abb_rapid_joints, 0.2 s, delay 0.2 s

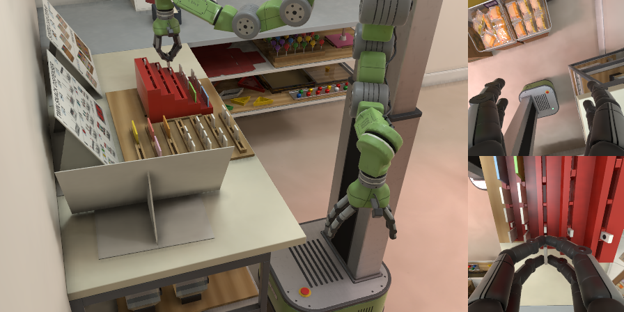R joints 33 14 41 58 120 148 87, 497 -465 1008, 0 0 -100, 100 1 0, 0, tips 19 -6 146, 18 5 146, -18 8 146, -18 -8 146. L joints 62 -30 69 71 125 141 -136, 244 506 971, 0 0 -100, 95 -32 0, 126, tips 18 74 147, 18 -74 147, -18 -74 147, -18 74 147. Torso joints 821. Base. Camera 840 1282 1872, -26 -76 -60, -95 32 2
T_ROB_R: MoveAbsJ [32.9,13.9,41.0,57.8,120.0,147.9,86.6], vmax, fine, tool0;
T_ROB_R: g_MoveTo 0.0;
T_ROB_R: Set_thumb [18.8,-5.8,145.6];
T_ROB_R: Set_index [18.4,5.2,145.5];
T_ROB_R: Set_middle [-18.4,7.6,146.0];
T_ROB_R: Set_ring [-18.4,-8.1,146.0];
T_ROB_L: MoveAbsJ [62.3,-30.4,69.3,70.9,125.3,141.3,-135.9], vmax, fine, tool0;
T_ROB_L: g_MoveTo 126.1;
T_ROB_L: Set_thumb [18.4,74.0,146.6];
T_ROB_L: Set_index [18.4,-74.1,146.5];
T_ROB_L: Set_middle [-18.4,-74.1,146.5];
T_ROB_L: Set_ring [-18.4,74.1,146.5];
Set_torso [820.6];
Set_base [0.0,0.0,0.0];

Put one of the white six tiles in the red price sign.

T_ROB_R: MoveAbsJ [32.8,13.9,40.4,58.2,120.3,147.4,87.5], vmax, fine, tool0;
T_ROB_R: g_MoveTo 0.2;
T_ROB_R: Set_thumb [18.7,3.3,141.0];
T_ROB_R: Set_index [18.4,-8.9,138.2];
T_ROB_R: Set_middle [-18.4,-8.3,137.9];
T_ROB_R: Set_ring [-18.4,7.9,138.7];
Set_base [0.1,0.1,0.0];
